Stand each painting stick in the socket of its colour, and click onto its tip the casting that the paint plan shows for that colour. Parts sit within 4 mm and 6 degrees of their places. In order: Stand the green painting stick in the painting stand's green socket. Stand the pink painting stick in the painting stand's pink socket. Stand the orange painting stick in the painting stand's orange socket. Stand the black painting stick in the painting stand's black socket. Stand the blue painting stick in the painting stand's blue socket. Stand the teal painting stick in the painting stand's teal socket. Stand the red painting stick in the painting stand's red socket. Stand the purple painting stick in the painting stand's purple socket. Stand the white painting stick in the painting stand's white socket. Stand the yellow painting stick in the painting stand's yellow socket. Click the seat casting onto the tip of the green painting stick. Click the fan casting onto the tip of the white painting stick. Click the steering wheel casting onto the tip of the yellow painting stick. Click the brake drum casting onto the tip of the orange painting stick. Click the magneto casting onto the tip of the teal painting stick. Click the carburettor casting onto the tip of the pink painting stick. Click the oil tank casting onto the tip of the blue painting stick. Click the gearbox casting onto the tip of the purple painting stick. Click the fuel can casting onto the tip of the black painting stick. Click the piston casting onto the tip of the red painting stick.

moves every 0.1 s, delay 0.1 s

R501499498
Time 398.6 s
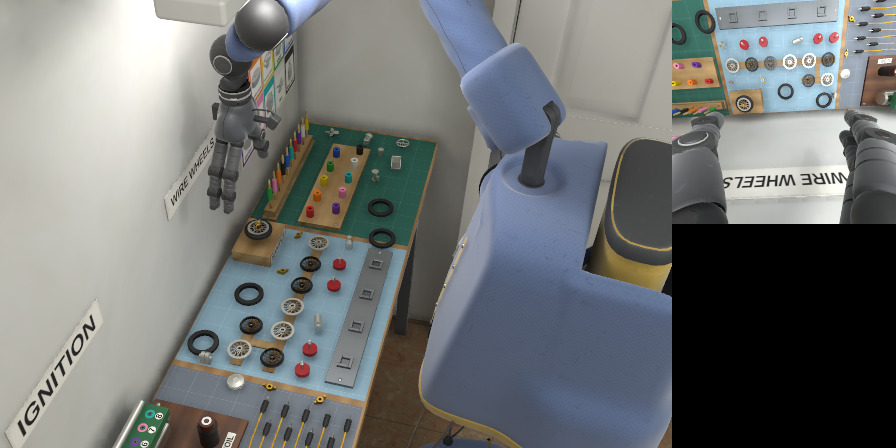C541 R452727548500600500463500407153t500408677i515590678m485590678e530623625

B500502497
B500509488
B500518475
B499527463
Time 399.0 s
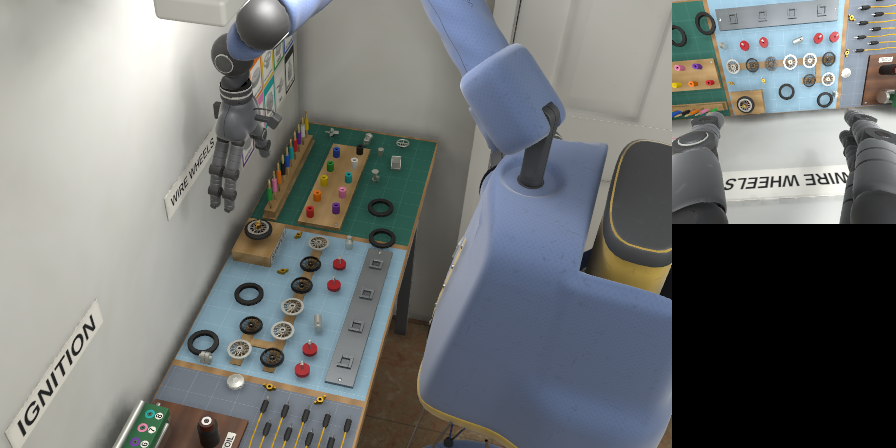C541 R453727550500600499460499409153t500408677i515590678m485590678e533623624

R500498497 B499535452
B500542443
B501547434
B501552428
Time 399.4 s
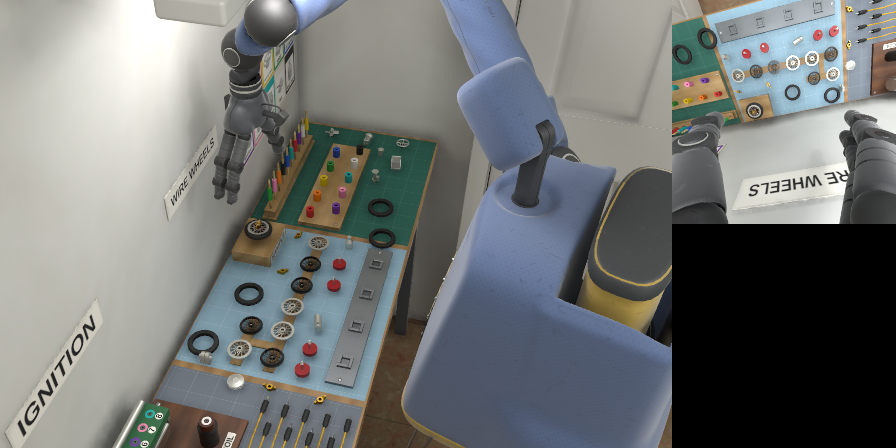C541 R457727555500600500445500417153t500408677i515590678m485590678e549623615

B501555425
B501556423
B501556423
B501554425
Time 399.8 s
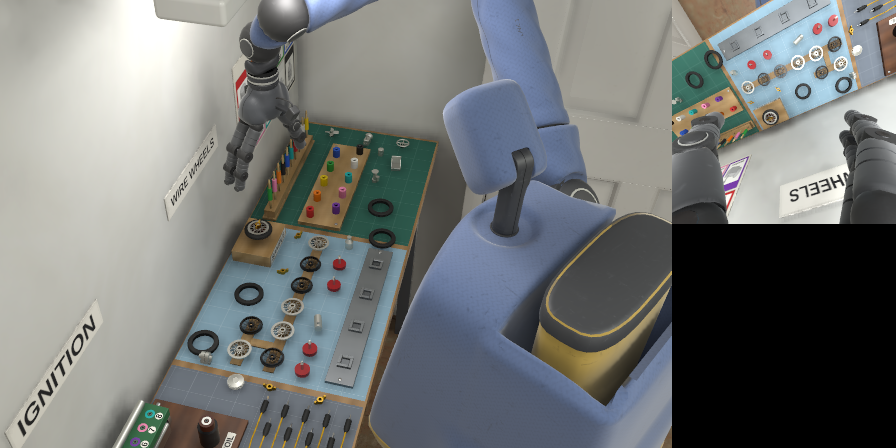C541 R467727563500600500425500433153t500408677i515590678m485590678e569624600

B501551430
B501546437
B500540445
B500533454
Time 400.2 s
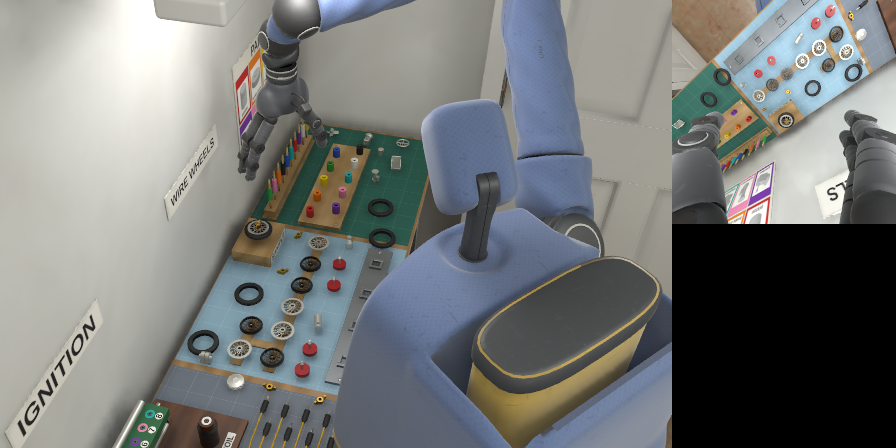C541 R474727568500600500415500448153t500408677i515590678m485590678e582624584

B500525465
B500516478
B500507490
hold
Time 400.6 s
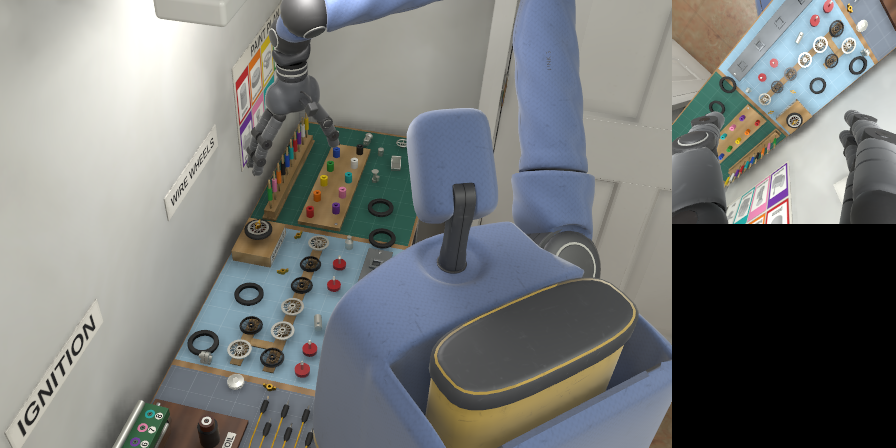C541 R477727569500600500412500453153t500408677i515590678m485590678e587624578

hold
hold
hold
hold
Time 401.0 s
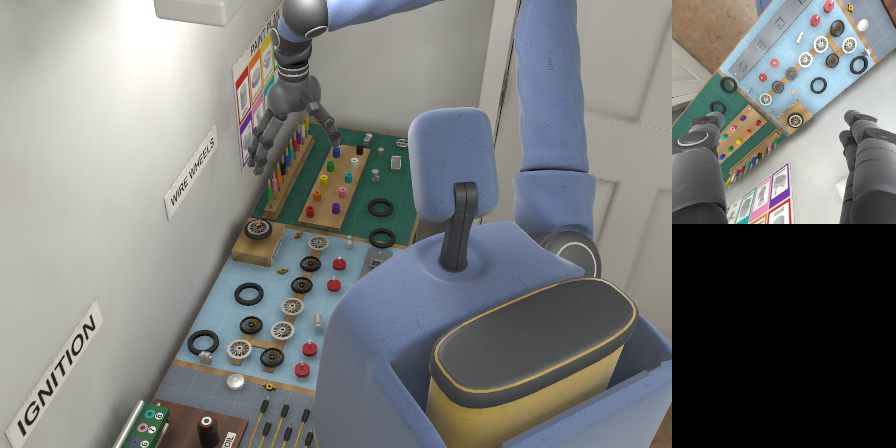C541 R477727569500600500412500453153t500408677i515590678m485590678e586623577

hold
hold
R499500500t500503500i500497500m500497500
R498502501501499500500t500512500i500489500m500489500
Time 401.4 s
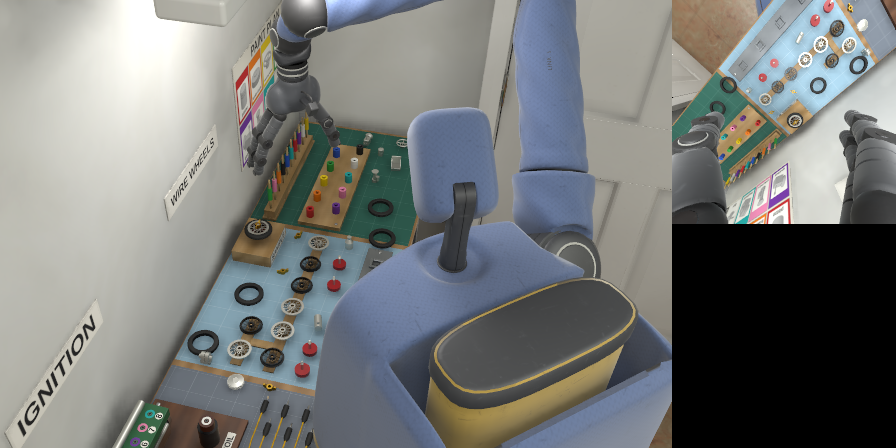C541 R477727569500600500412500453153t500409677i515589678m485589678e586624577

R498504503i500489500m500489500
R497506504502499500500t500510499i500489499m500489499
R497507506502499500500t500508499i500490499m500490499
R496509508502498500500t500507500i500489500m500489500
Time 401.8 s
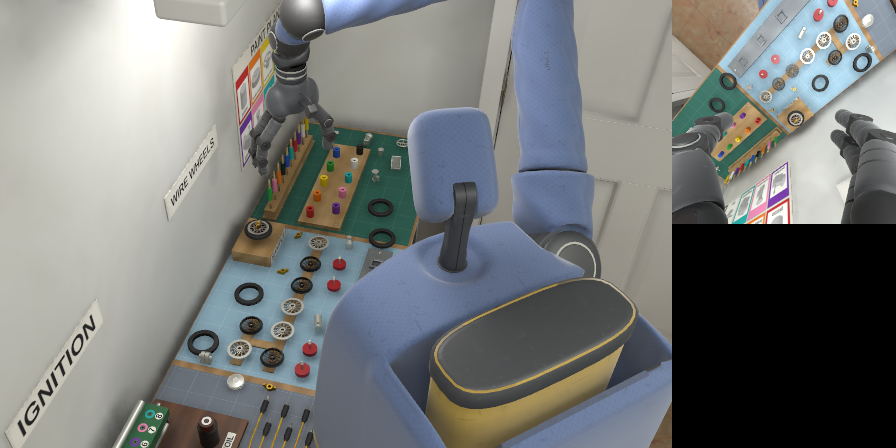C541 R476730571500600502413501451129t500423677i515574678m485574678e585624578

R495512511503497501500t500506500i500488500m500488500
R494516513504497501500t500506500i500488500m500488500
R493518516504496501500t500507500i500488500m500488500
R492520518505496501500t500508500i500488500m500488500e492508507
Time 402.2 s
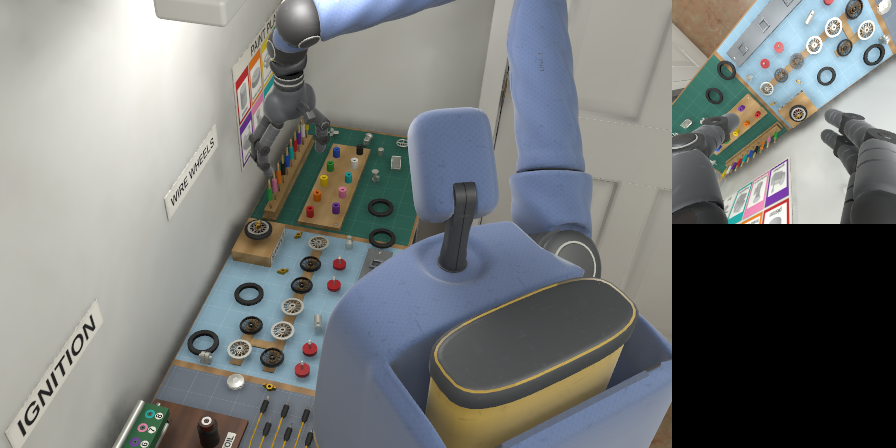C541 R473737578499600506415502447106t500431677i515560678m485560678e582627581

R492523520505496501500t500508500i500488500m500488500e491508507
R491524521506495501500t500509500i500488500m500488500e491510508
R491525523506495501500t500509500i500488500m500488500e491513510
R491526524506495502500t500510500i500488500m500488500e490514511
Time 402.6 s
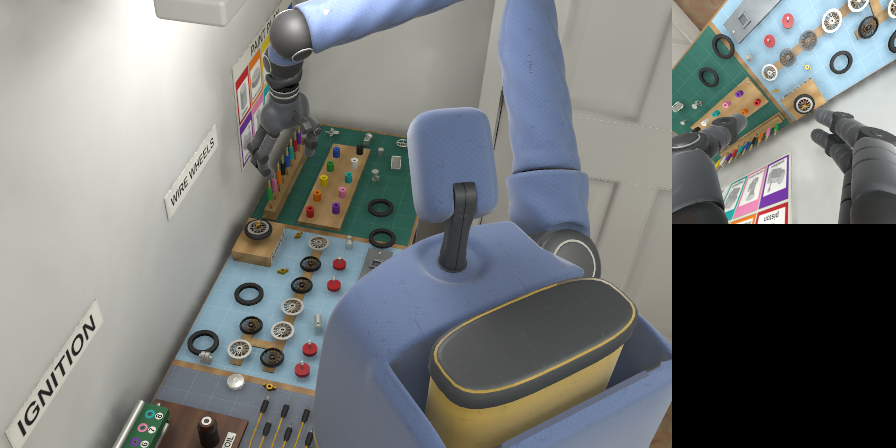C541 R469748588497599513419505442081t500442677i515545678m485545678e577631584

R490528525507495502500t500509500i500488500m500488500e490514511
R489529526507494502500t500511500i500488500m500488500e488516512
R489530527507494501500t500512500i500488500m500488500e488518512
R489530529507494502500t500512500i500488500m500488500e488519512
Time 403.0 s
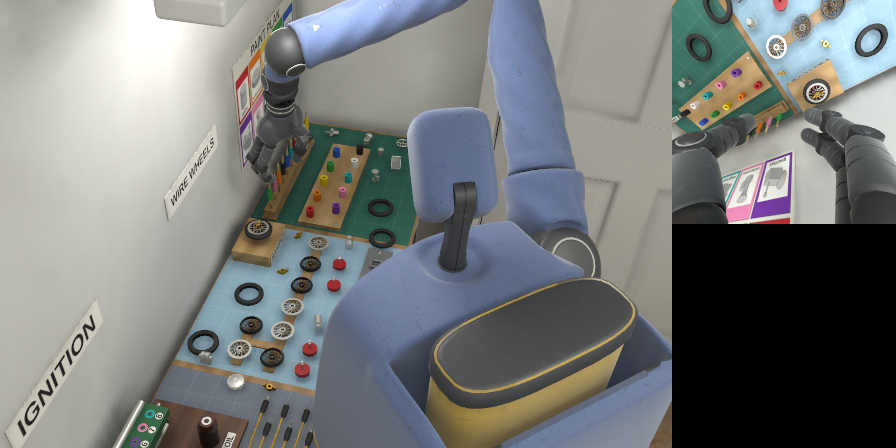C541 R464762602493597523424510435050t500457677i515529678m485529678e572637588

R489532528507494502500t500512500i500495500m500495500e489520513
R490531528507494502500t500512500i500495500m500495500e489520513
R491526523507495502500t500512500i500496500m500496500
R493519518506496501500t500502500i500499500m500499500
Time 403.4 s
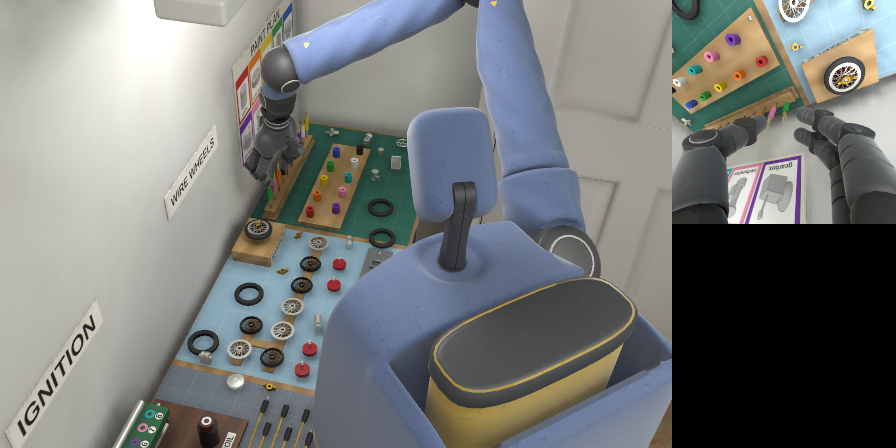C541 R460774613490595530429514431032t500470677i515523678m485523678e567645593

R495509509t500508497i500491498m500491498
Rt500504500i500499500m500499500
hold
Rt500502501
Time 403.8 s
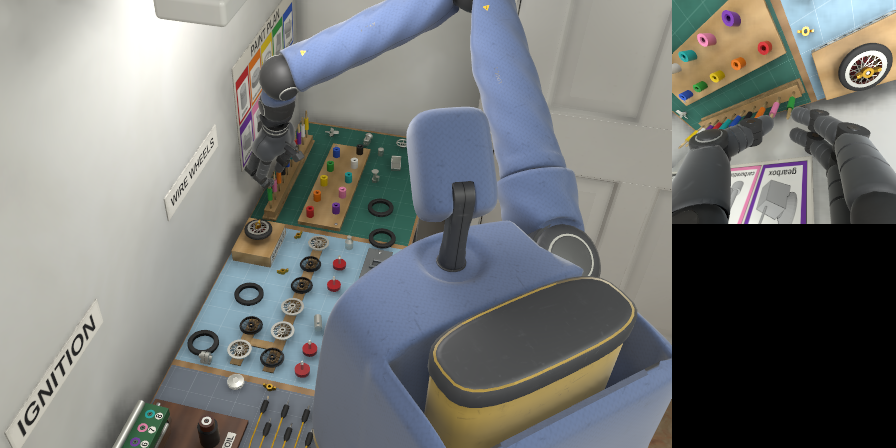C541 R459777616489594532430516430023t500475676i515520678m485520678e565646594

R500499499t500507497i500495498m500495498
Rt500502500i500501500m500501500
Rt500500501
R499498498
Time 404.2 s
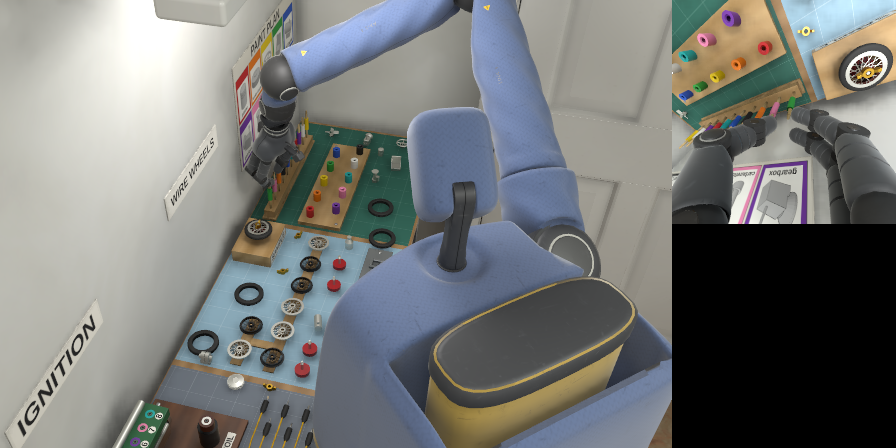C541 R459777616489594532430516430021t500478676i515521678m485521678e565646594

hold
hold
hold
R499507498
R499516498
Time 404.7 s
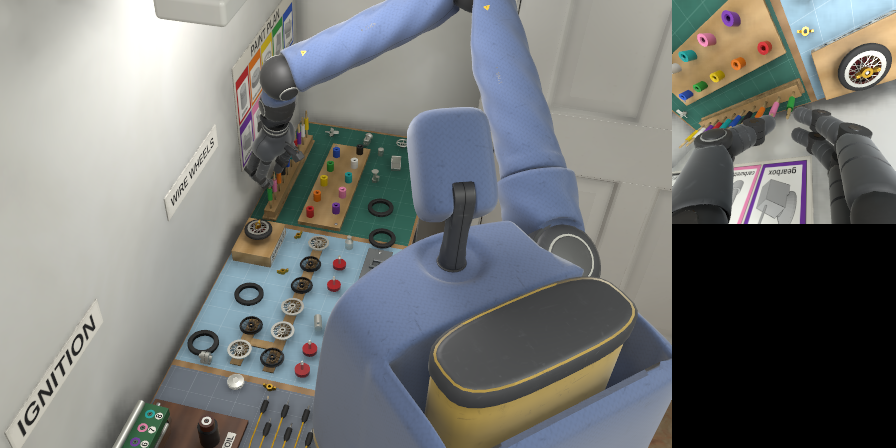C541 R459778615489594532430516430022t500477677i515521678m485521678e565647594

R499523499
R499524499e494515508
R500522498e494513507
R500516498e496511506
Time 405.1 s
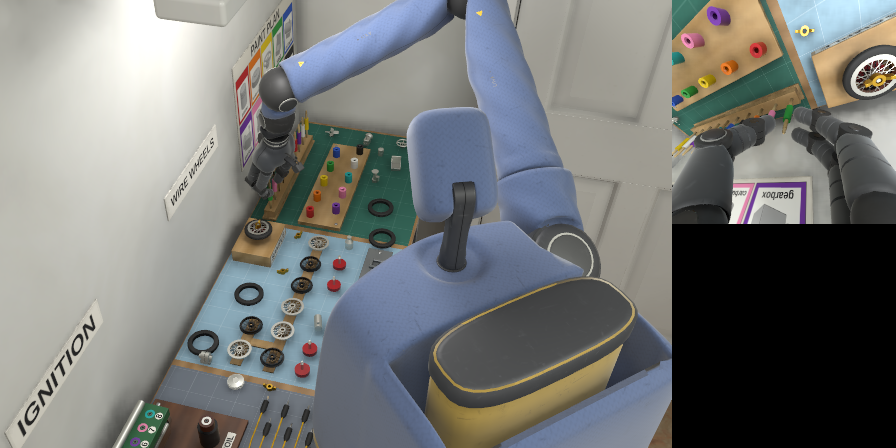C541 R459788615489594532430516430022t500477677i515521678m485521678e562653597

R500508499
hold
hold
hold
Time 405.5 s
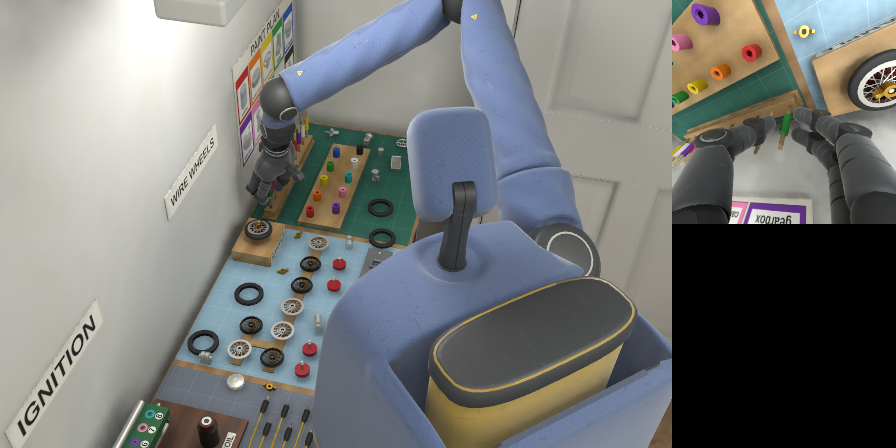C541 R459791615489594532430516430022t500477677i515521678m485521678e561654598

hold
Rt500509500m500491500
hold
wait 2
Rm500497500
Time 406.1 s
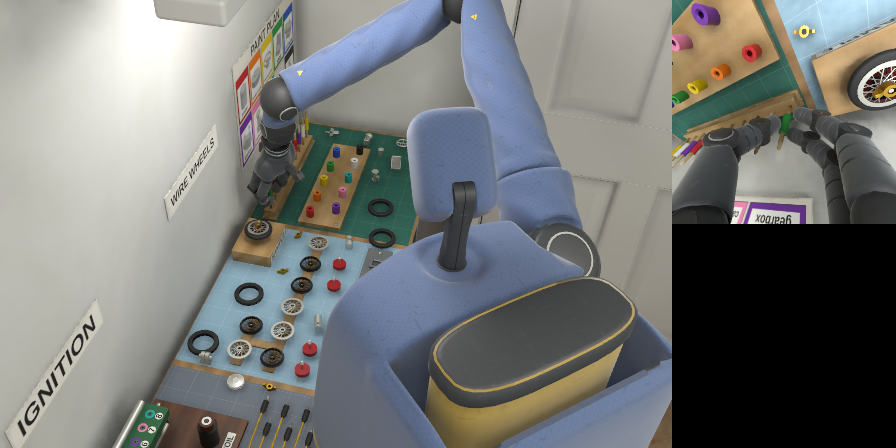C541 R459791615489594532430516430010t500485677i515521678m485514678e561654598

Rt500502499m500496500
Rm500495500
Rt500503498m500495499
Rm500495498
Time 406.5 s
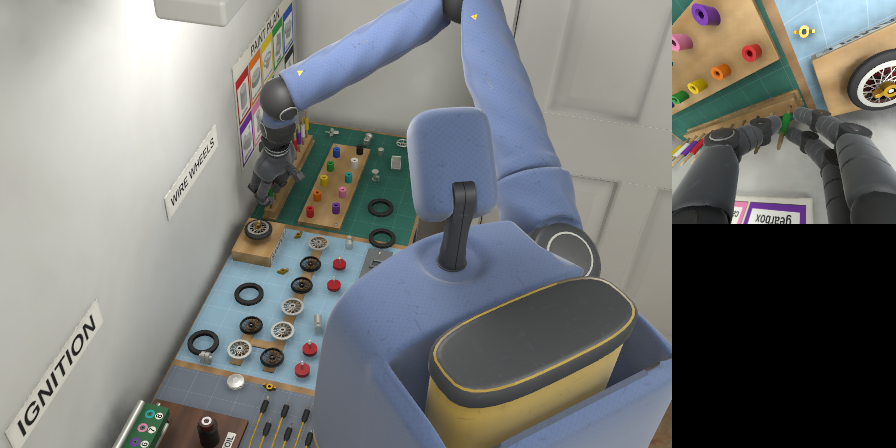C541 R459791615489594532430516430009t500485677i515521678m485512679e561654598

Rt500504498m500496497
hold
hold
R499487498
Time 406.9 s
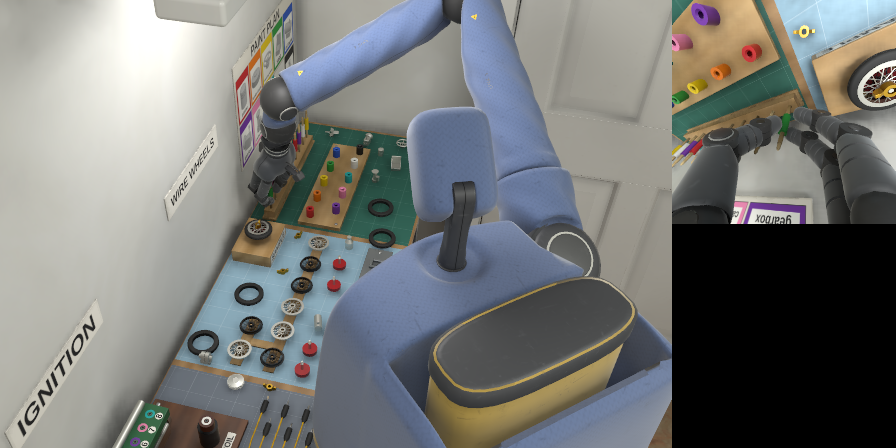C541 R459791615489594532430516430009t500486676i515521678m485512678e561654598

R499476498
R500468499e509485493
R501463500e511482491
R503456503e516480490
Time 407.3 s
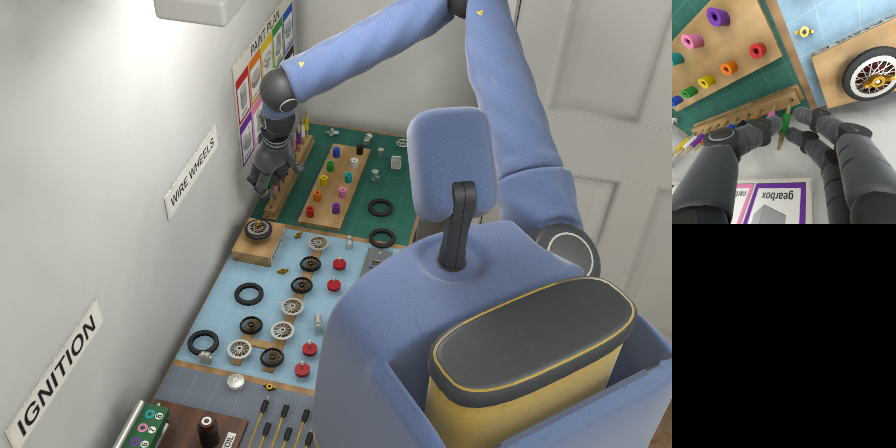C541 R459781615488594532430516430009t500486676i515521678m485513678e565647594

R507452509e520480490
R515457518e526484493
R523468526e531491497
R530486533e533501504
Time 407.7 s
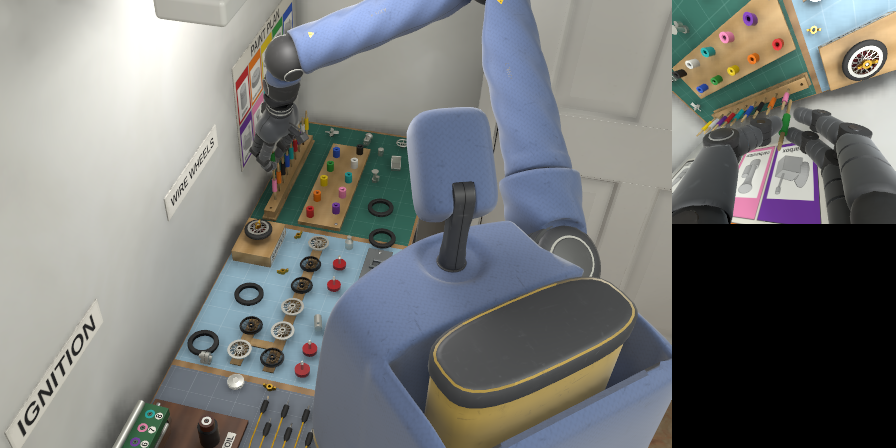C541 R464762621488594532430515430009t500486676i515521678m485513678e577640591

R532502537e531509509
R531513537e528518514
R530520535e531532521
R530523534e530535521
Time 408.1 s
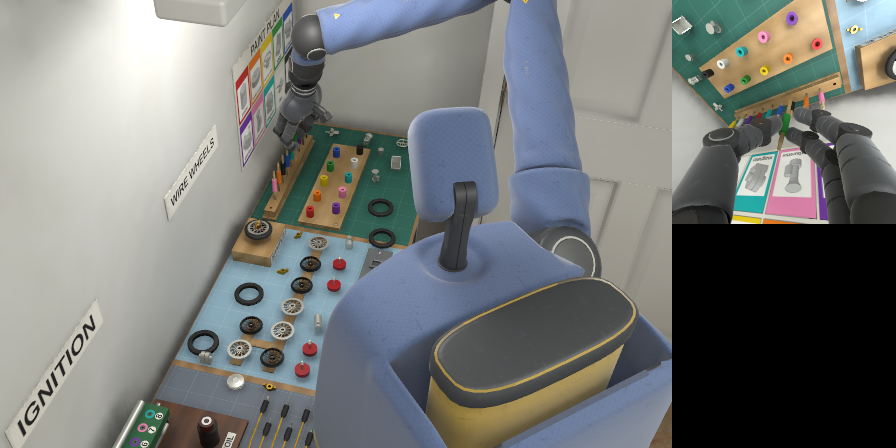C541 R478764638488594532431515430009t500486676i515521678m485513678e590647596

R531525533e528531517
R530524532e529537518
R528522531e527535516
R523519526
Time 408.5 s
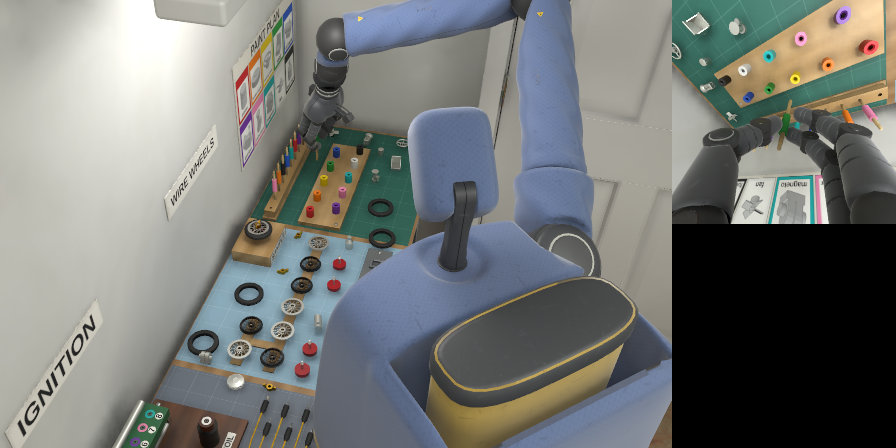C541 R491776653489594532430515430009t500486676i515521678m485513678e602661603

R516512518
R508506508
hold
hold
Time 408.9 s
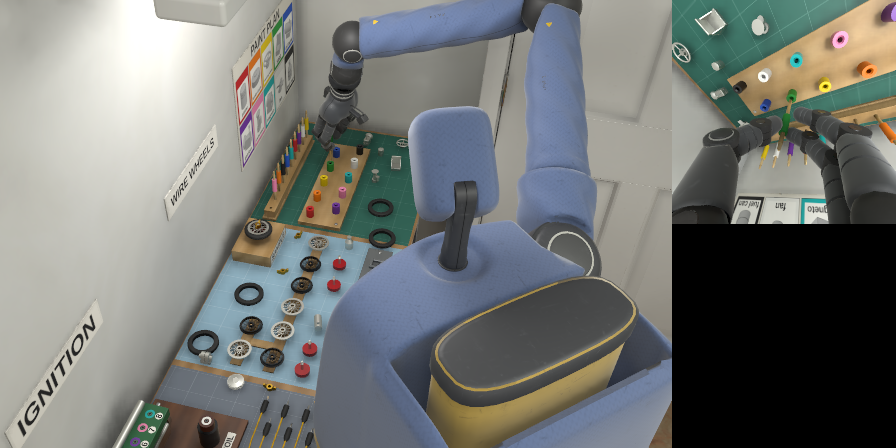C541 R497781660488594532430515430009t500486676i515521678m485513678e605664605

hold
hold
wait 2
R500497498
hold
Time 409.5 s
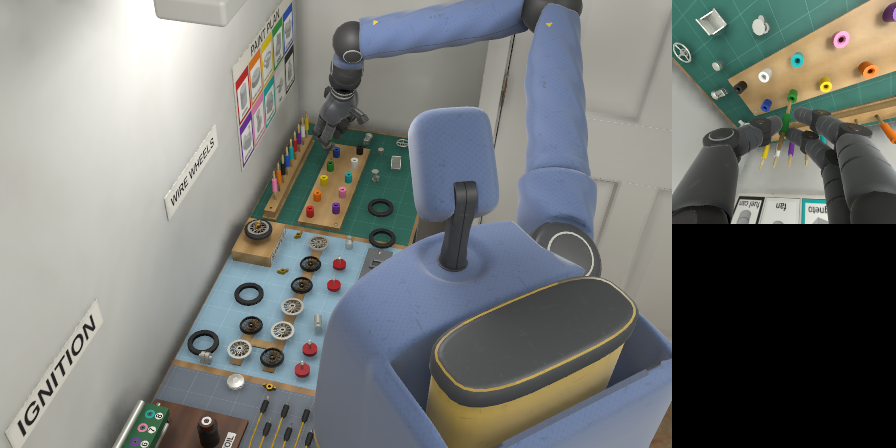C541 R497781660489594532430516430009t500486676i515521678m485513678e605664605

hold
R499499499
hold
R499500499
